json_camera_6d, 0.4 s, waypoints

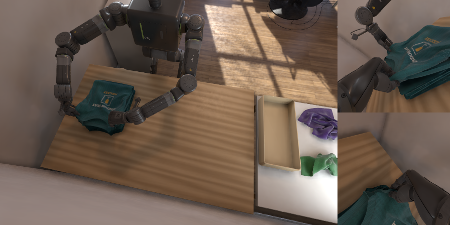R -553 10 1035, 31 39 87, -94 23 24, 0, tips 16 39 125, 21 53 126, 1 51 126, -13 47 121, -28 49 109. L -311 46 1019, -30 37 88, 94 29 20, 2, tips 16 -34 125, 21 -52 126, 1 -50 127, -12 -48 122, -27 -49 110. Base. Camera 1070, -1 -40 -92
{"right": {"position": [-0.553, 0.010, 1.035], "rotation": [0.110, 0.892, -0.438, -0.943, 0.233, 0.236], "gripper": 0.000, "thumb": [0.016, 0.039, 0.125], "index": [0.021, 0.053, 0.126], "middle": [0.001, 0.051, 0.126], "ring": [-0.013, 0.047, 0.121], "little": [-0.028, 0.049, 0.109]}, "left": {"position": [-0.311, 0.046, 1.019], "rotation": [0.175, -0.883, 0.435, 0.937, 0.286, 0.202], "gripper": 0.002, "thumb": [0.016, -0.034, 0.125], "index": [0.021, -0.052, 0.126], "middle": [0.001, -0.050, 0.127], "ring": [-0.012, -0.048, 0.122], "little": [-0.027, -0.049, 0.110]}, "base": [0.000, 0.000, 0.000]}

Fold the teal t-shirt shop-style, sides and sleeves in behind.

{"right": {"position": [-0.552, -0.010, 1.006], "rotation": [0.111, 0.866, -0.487, -0.947, 0.240, 0.213], "gripper": 0.000, "thumb": [0.020, 0.079, 0.104], "index": [0.019, 0.028, 0.114], "middle": [0.005, 0.039, 0.120], "ring": [-0.013, 0.047, 0.121], "little": [-0.028, 0.050, 0.109]}, "left": {"position": [-0.308, 0.026, 0.991], "rotation": [0.176, -0.857, 0.484, 0.934, 0.300, 0.192], "gripper": 0.000, "thumb": [0.020, -0.075, 0.105], "index": [0.019, -0.028, 0.115], "middle": [0.005, -0.037, 0.120], "ring": [-0.012, -0.047, 0.121], "little": [-0.027, -0.050, 0.110]}, "base": [0.000, 0.000, 0.000]}
